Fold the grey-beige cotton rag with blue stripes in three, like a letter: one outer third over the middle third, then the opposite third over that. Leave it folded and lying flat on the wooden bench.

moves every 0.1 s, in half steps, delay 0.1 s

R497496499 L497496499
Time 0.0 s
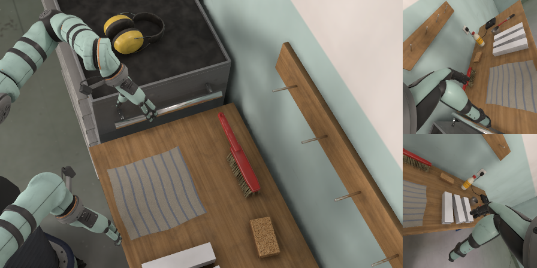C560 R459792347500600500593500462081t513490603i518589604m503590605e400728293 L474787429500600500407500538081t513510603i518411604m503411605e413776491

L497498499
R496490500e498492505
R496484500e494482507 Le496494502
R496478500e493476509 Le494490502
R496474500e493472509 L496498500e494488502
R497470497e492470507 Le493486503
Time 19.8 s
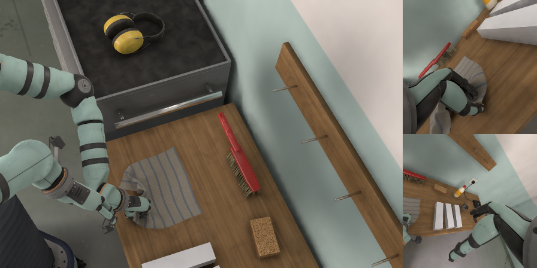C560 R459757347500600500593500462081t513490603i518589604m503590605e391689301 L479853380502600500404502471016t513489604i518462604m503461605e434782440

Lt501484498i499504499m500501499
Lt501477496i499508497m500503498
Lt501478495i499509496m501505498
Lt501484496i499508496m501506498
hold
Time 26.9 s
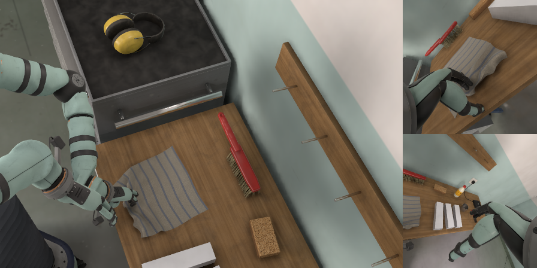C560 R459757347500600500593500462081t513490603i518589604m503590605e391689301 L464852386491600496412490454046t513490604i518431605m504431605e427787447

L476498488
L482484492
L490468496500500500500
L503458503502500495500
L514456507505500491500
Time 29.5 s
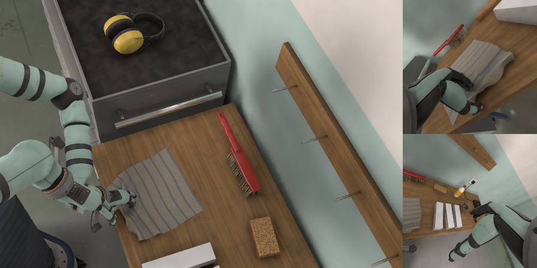C560 R459757347500600500593500462081t513490603i518589604m503590605e391689301 L465853385501600500414501448039t513486604i518435605m503435605e426791443

L502502504t500496500i500505500m500505500
L501502502t500496500i500505500m500505500
L501500502t500496500i500505500m500504500
L503502503t500496500i500505500m500504500
L503502503t500496500i500505500m500505500
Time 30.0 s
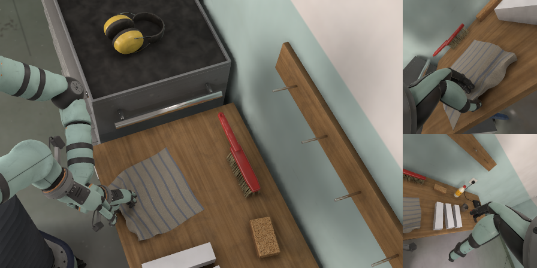C560 R459757347500600500593500462081t513490603i518589604m503590605e391689301 L466853386500600500414500448026t513480604i518441605m504443605e426790443

L501502502t500496500i500505500
L501502502t500495500i500505500m500504500
L503502503t499495500i500505500m500505500
L503502503t499495500i500505500
L503502503t500495500i500505500m500504500
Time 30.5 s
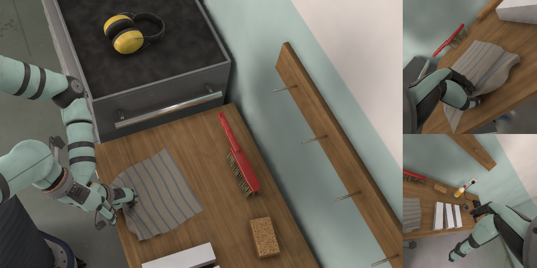C560 R459757347500600500593500462081t513490603i518589604m503590605e391689301 L468853387500600500414500448014t513475605i518448605m504449605e427789444

L503502503t500494499i500505500m500505500
L504502505t500493499i500505500m500505500
Lt500492499i500505500m500505500
Li500505500m500505500
Lt500495500i500505499m500505500
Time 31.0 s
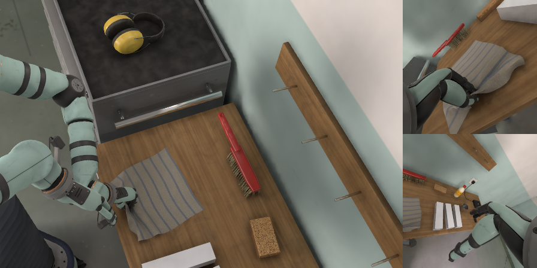C560 R459757347500600500593500462081t513490603i518589604m503590605e391689301 L469853387500600500414500448000t513469605i518456605m504456605e427789444

Lt500499500i500505499m500505500
Lt501490497i499506498m500503499
Lt502482493i498512495m500505497
Lt503475490i498515493m501507496
hold
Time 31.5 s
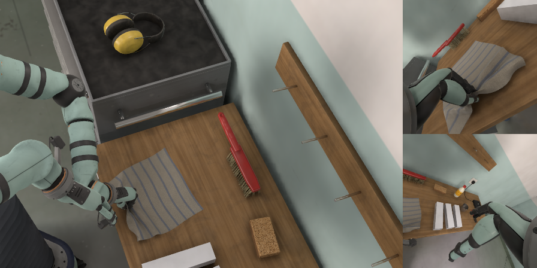C560 R459757347500600500593500462081t513490603i518589604m503590605e391689301 L469852387500600500414500448000t513470605i518458605m503459606e427789444

hold
Lt503476490
L498494501499500503500e507492501
L499476498496500506500e512486508
L502456499494500511500e512480514
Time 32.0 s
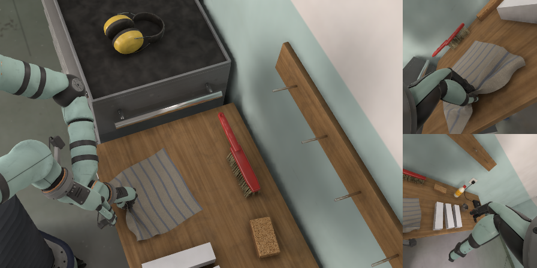C560 R459757347500600500593500462081t513490603i518589604m503590605e391689301 L469852387499600499414499448000t513468605i517458606m505459605e428788445

L509442505490500519500e515470522
L519442510486500525500
L531456518483500526500
L540474525483500526500
L549494530483500526500
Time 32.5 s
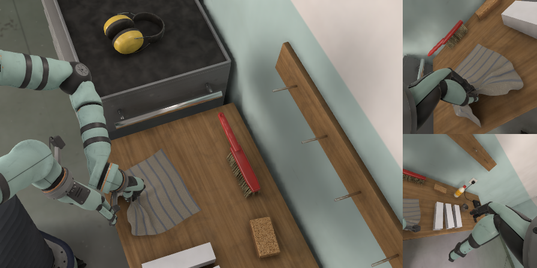C560 R459757347500600500593500462081t513490603i518589604m503590605e391689301 L473840389481597488417478450000t513468605i518457606m505459606e432780450

L549514530484500524500
L538528525489500520500
L526534517493500514500
L515532511495500509500
L507522506497500503500
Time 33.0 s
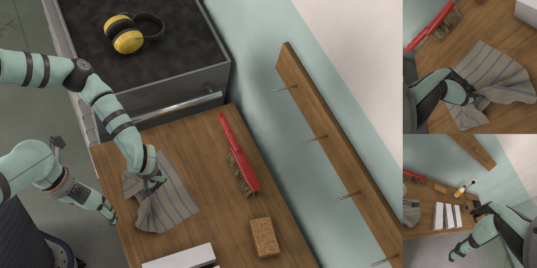C560 R459757347500600500593500462081t513490603i518589604m503590605e391689301 L484845396461589477424454454000t513468605i518457606m505459606e433779450

L501510502498500501500
hold
hold
hold
hold
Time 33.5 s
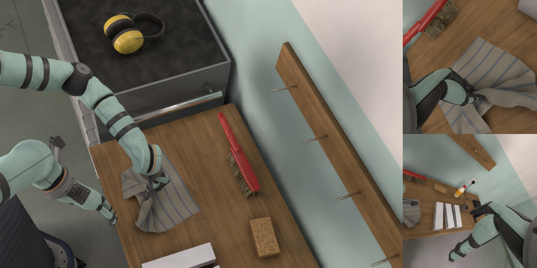C560 R459757347500600500593500462081t513490603i518589604m503590605e391689301 L485849397459588475425452455000t513468605i518457606m505459606e433780448

hold
hold
hold
hold
hold
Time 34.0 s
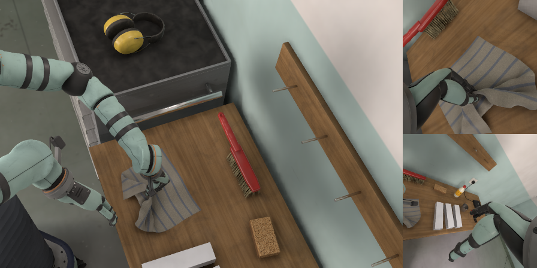C560 R459757347500600500593500462081t513490603i518589604m503590605e391689301 L485849397459588475425452455000t513468605i518457606m505459606e433780448

L490496496
L481496490
L478498487
L480498487
hold
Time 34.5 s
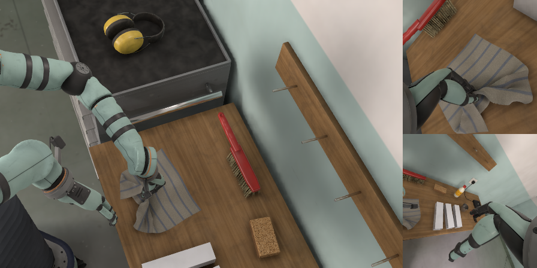C560 R459757347500600500593500462081t513490603i518589604m503590605e391689301 L482849395459588475425452455000t513468605i518457606m505459606e432780449

L494496496
hold
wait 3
L498496501
L501496502t501487494i500506497m499500498
L503496503t500506499i500489501m499486500
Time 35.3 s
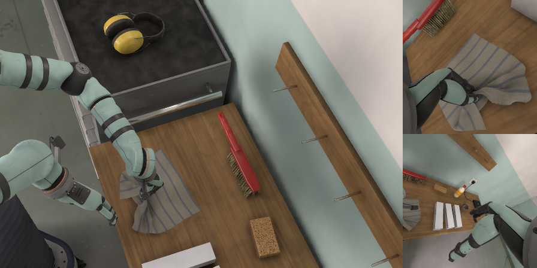C560 R459757347500600500593500462081t513490603i518589604m503590605e391689301 L481849394459588475425452455000t513468605i518457606m505459606e432781449

L505496502t500520500i500477500m499478500
L506494504t500523500m499480500
L506490504t500517500i500484499m499486500
L506482504t500507500m500492500
L503474503501500497500t500502500m500496500
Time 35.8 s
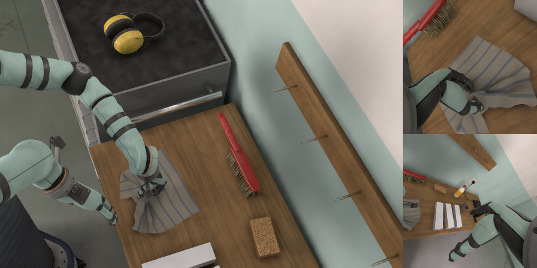C560 R459757347500600500593500462081t513490603i518589604m503590605e391689301 L483848396459588475425452455041t513488604i518434606m503435605e433780449

L500460500504502490500
L494450496510504483500
L488452481514506477500
L485462467515506474500
L482476449515506472500
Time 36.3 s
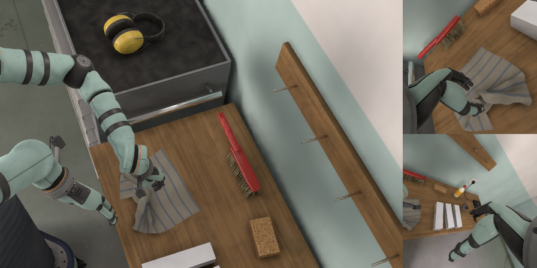C560 R459757347500600500593500462081t513490603i518589604m503590605e391689301 L483837394472595484417467454044t513489605i518432605m503432605e434776452

L478490435515506472500
L477498432515506474500
L478500435514506475500
L479500444511506478500
L482498456508504482500
